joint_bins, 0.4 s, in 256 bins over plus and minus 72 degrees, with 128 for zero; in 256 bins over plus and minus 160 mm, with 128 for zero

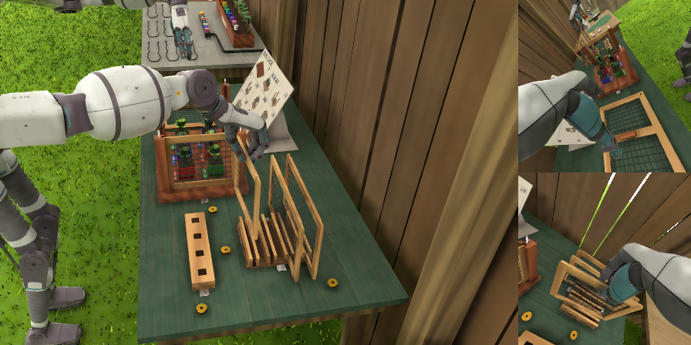R joints 81 66 -80 95 61 -48 34, 757 -415 300, 7 2 -100, 99 8 7, 3, tips 21 47 153, 33 70 154, 9 71 154. L joints 51 60 -35 82 102 -85 -69, 641 455 277, 0 0 -100, -17 99 0, 119, tips 22 14 152, 30 -130 154, 6 -130 154. Torso joints 565. Base. Camera 569 -1377 939, 18 79 -58, 98 -20 3

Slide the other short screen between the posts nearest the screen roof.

140 127 129 135 141 118 116 0 128 128 128 128 128 128 128 128 128 128 128 128 128 128 128 128 255 128 128 128 128 128 128 128 128 128 127 128 128 128
